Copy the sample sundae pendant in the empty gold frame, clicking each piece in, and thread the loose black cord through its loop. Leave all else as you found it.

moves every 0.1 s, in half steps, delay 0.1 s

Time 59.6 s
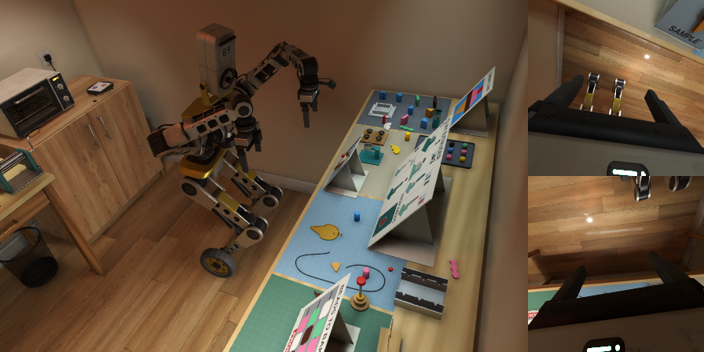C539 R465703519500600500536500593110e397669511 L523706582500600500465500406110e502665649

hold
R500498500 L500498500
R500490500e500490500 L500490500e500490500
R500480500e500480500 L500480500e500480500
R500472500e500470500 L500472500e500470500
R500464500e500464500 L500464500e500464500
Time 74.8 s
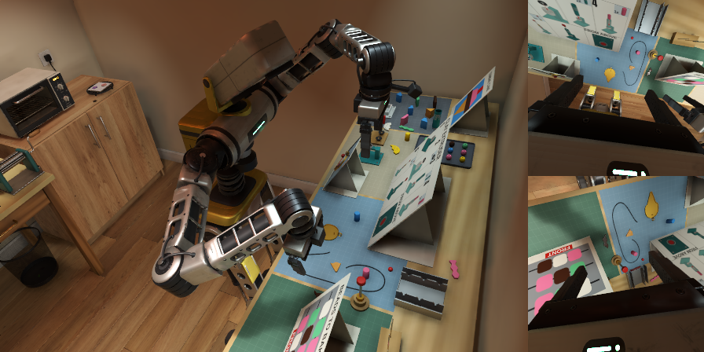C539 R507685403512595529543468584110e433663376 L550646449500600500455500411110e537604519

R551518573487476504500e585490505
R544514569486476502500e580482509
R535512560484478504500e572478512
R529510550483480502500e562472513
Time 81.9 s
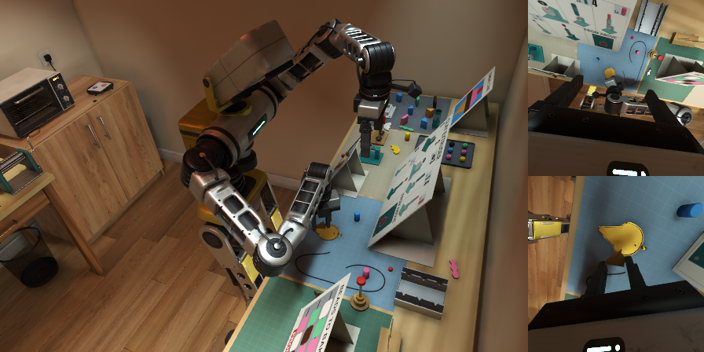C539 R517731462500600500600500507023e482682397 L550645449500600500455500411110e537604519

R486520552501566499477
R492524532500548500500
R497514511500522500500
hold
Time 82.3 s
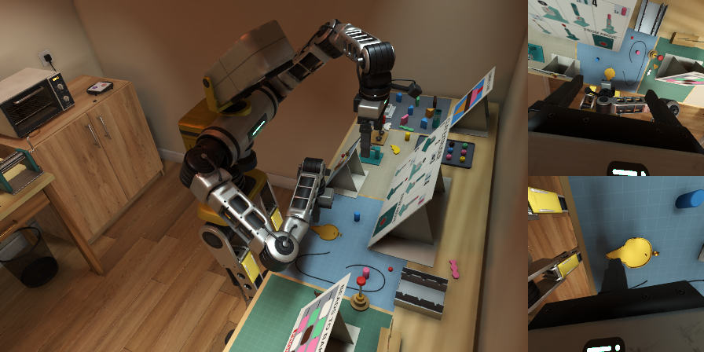C539 R514735471500600500594500467000e486689406 L550645450500600500455500411110e537604519

hold
hold
R500498486497498500540
R501494466494496503540
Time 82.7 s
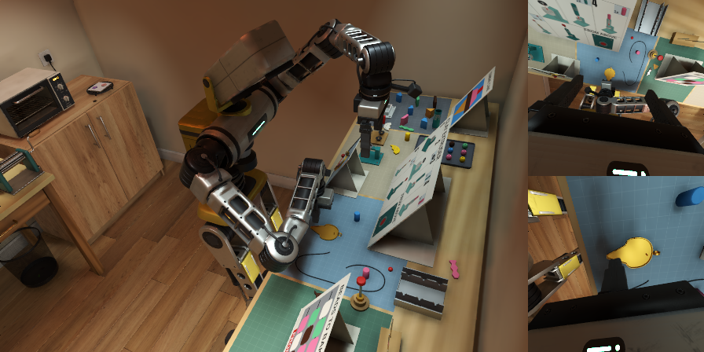C539 R514735471500600500594500467000e486690406 L550645450500600500455500411110e537604519

R501492443489492505539e497460467
R502488421483488505500e493446457
R502486407480486505500e483452456
R502488401480486505500e477448456
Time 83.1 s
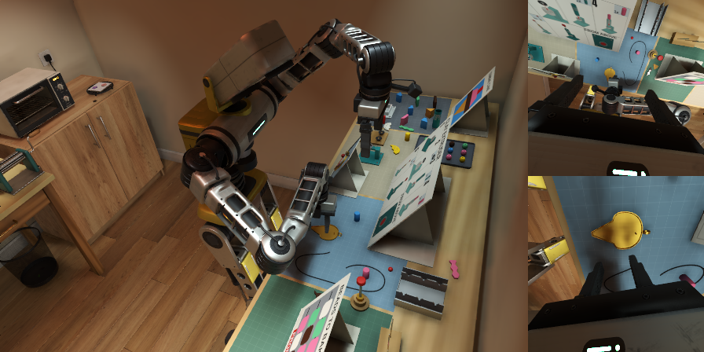C539 R515733457498599490596500473045e484682399 L550645450500600500455500411110e537604519

R504490397477486505500e478444460
R504494394476484507500e474454464
R504500394476484504500e468470470
R505506395474484502500e468474472
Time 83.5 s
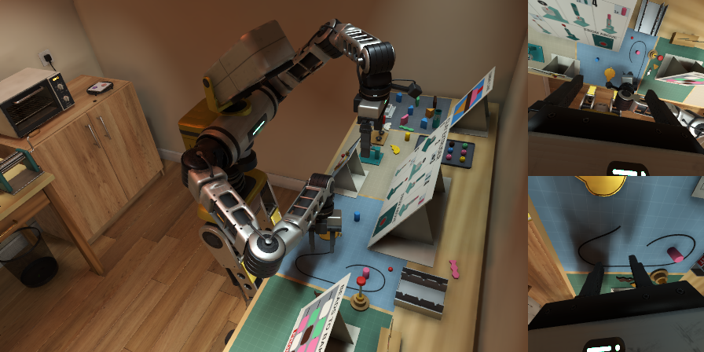C539 R516731434496596473599500485045e479671390 L550645450500600500455500411110e537604519

R505514398474484502500
R507518400474484502500
R505522407476484501500
R505522418479486501500
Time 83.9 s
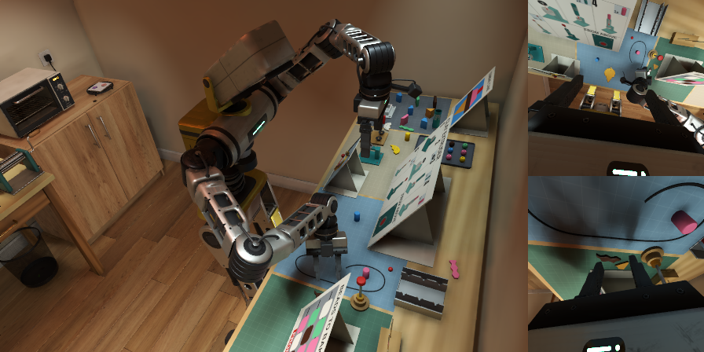C539 R517734411499589454600500497045e472667385 L550645449500600500455500411110e537604519

R504516441486490500500
R504510463492494500500
R500504483494498500500
hold
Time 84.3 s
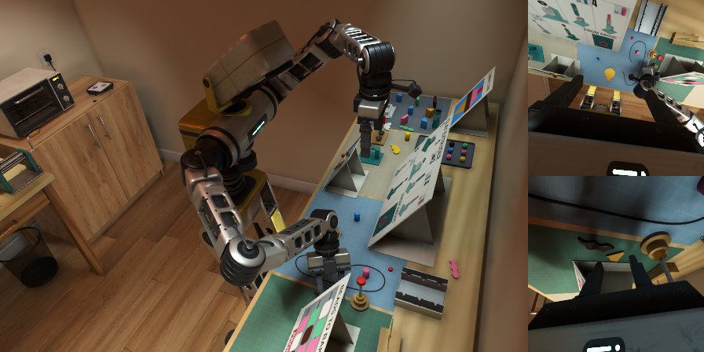C539 R518738399502584446600500504045e467666383 L550645449500600500455500411110e537604519

R500500500500500500500
hold
R500502500
R500506497
R500514494
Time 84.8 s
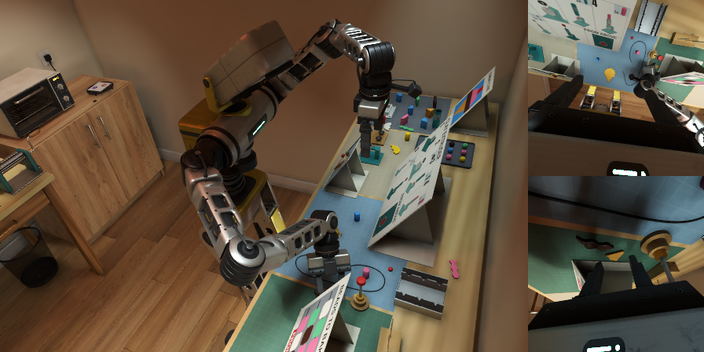C539 R518738399502584446600500504045e467667382 L550645449500600500455500411110e537604519

R500518492
R500520492
R500518492
R499514493
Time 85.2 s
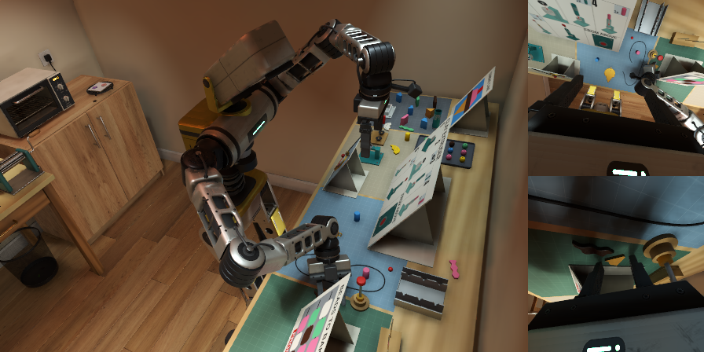C539 R518742397502584446600500504045e467668383 L550645449500600500455500411110e537604519

R499508496
hold
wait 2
R500500500500500500485
hold
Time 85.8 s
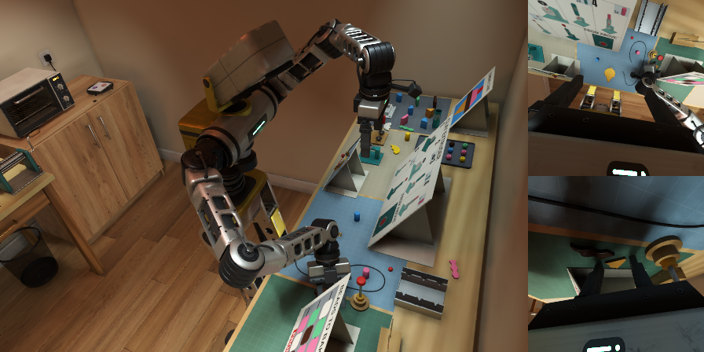C539 R517743396502584446600500504045e466669383 L550645449500600500455500411110e537604519

hold
hold
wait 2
R501488504 L501504507503494503460
R501476510 L502510517507484507460
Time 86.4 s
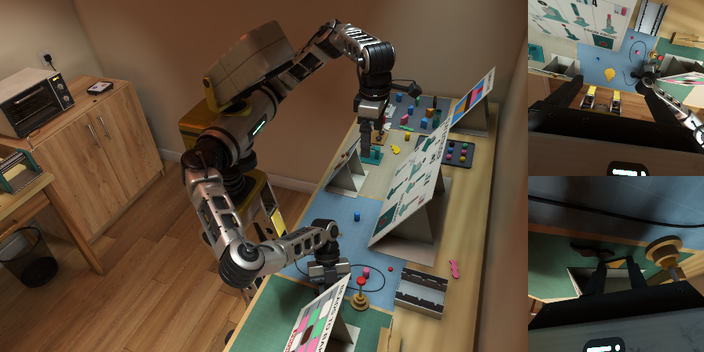C539 R517743396502584446600500504035e466669383 L550645450500600500455500411110e537604519

R501466516 L504520530514474514460
R500460520 L505526540518464519468
R501460524504500499500 L507528545519458523500
R502462531511500495500 L505530548518456527500
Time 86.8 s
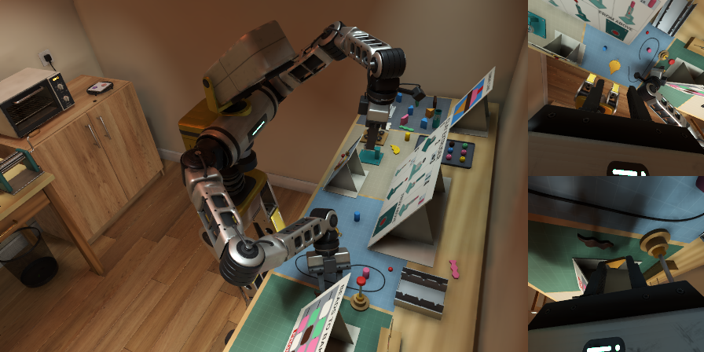C539 R518735400502584446600500504035e467666382 L551650457487599510476506403042e540607520

R507460543522500488500 L503532547515454530500
R510458557532500484500 L505532545513454531500e532522536
R514458564537500481500 L506530544512454533500e531522545
R517458567540500478500 L505528543509454533500
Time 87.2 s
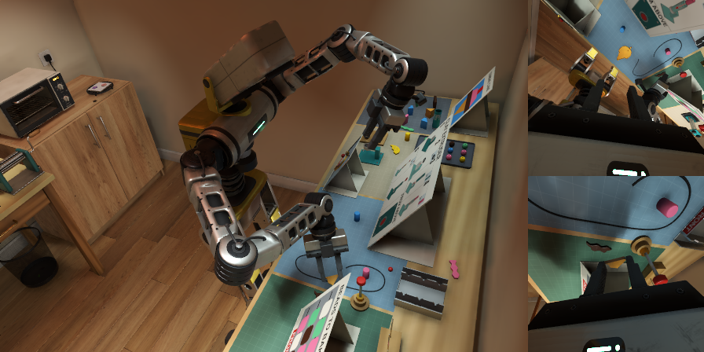C539 R519726411511592463599489503035e464663381 L552657467461591511508516402042e547612527

R521458568540500478500 L505528540503456533500
R525460567540502478500 L506528538501456533500
R531462567541502480500 L508528537499454534500
R532464566541500480500 L506530533496454534500e519532578
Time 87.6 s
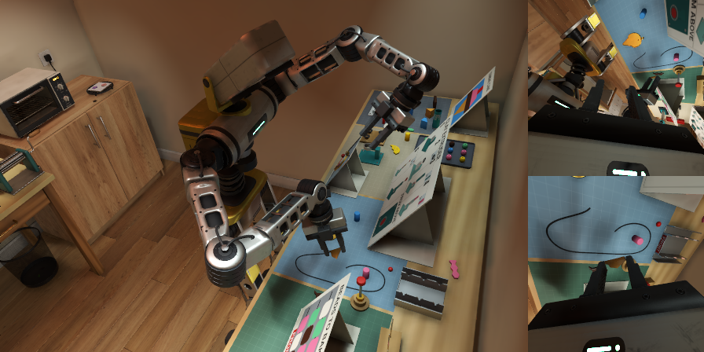C539 R524717426527596492596473496035e460661379 L553663476437578495537524410042e554618541

R535466566540500478500 L506532527492454532500
R535464566540500478500 L505532523491454531500
R537462567540500478500 L504532518495454530500
R537464567540500478500 L504530513501456530500
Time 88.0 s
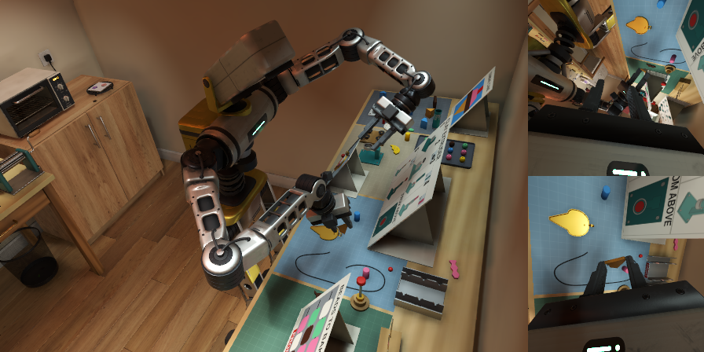C539 R532709441542589521591461486035e458663379 L554670482427560467559532426042e558626559

R537462565540500478500e504514504 L504526507506456530500e495522552
R535460563540500478500 L504526504511456531500e493526548
R535460563540500478500 L503524503512456533500e492536552
R535460563540502478500 L503526503511456534500
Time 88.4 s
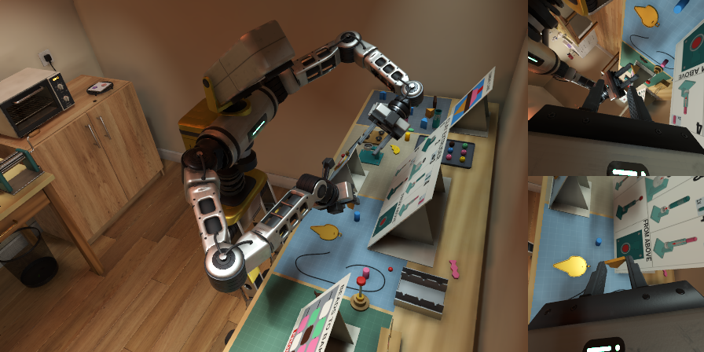C539 R540700455555570545584453472035e459667380 L555677483430545445571551451042e557633572

R535458563540500478500 L503524500508456534500
R533458560539500480500 L503526497503458535500
R530460554534500481500 L503526497501460533500
R526468547532500484500 L503524497498462530500
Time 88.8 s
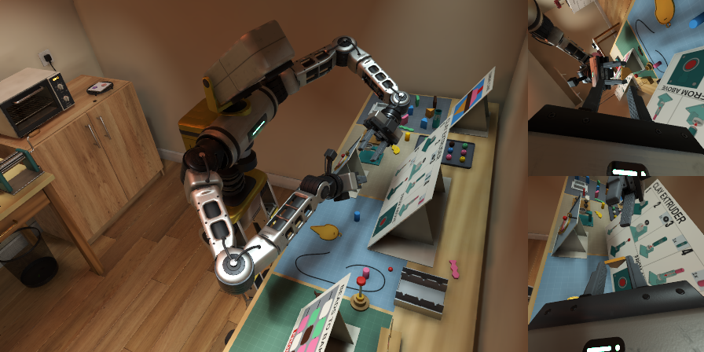C539 R547691469564545563576451457035e462675383 L555682483441530425566572477042e554641582

R519476534523502486500 L503516497498472521500
R511484520514502492500 L501510499498482513500
R505492509507500496500
L500502500499498501500
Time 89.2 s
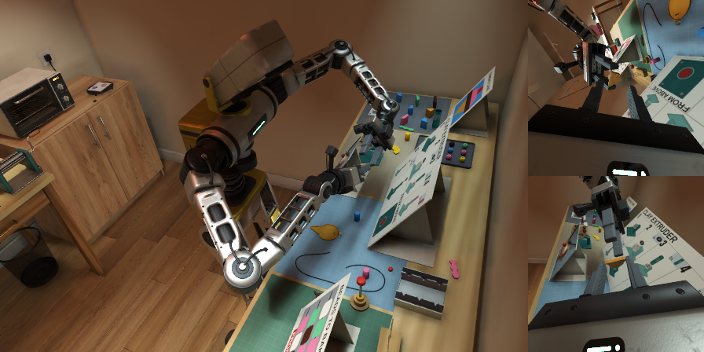C539 R551686476567529568572452449035e465682387 L556686483453521414558581488042e551646589

hold
hold
L496500493
L490502484
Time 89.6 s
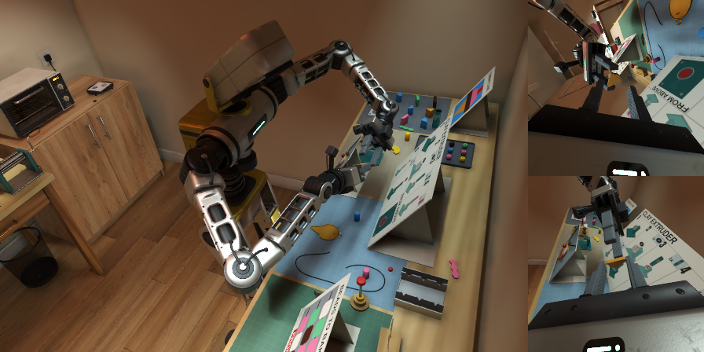C539 R551686476567529568572452449035e465683387 L556686482453521414558581488042e551647589

L488504478
L488504476e510494482
L488504478
L489502483501500499500
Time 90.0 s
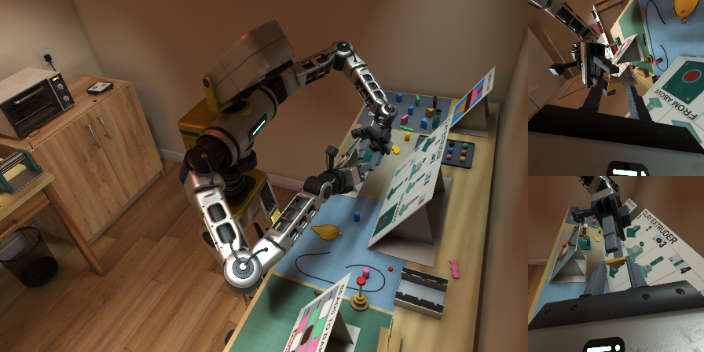C539 R551686476567529568572452450035e465683387 L553686478453521414558581488042e553646586

L493502490
hold
hold
hold
L501502501500500500481
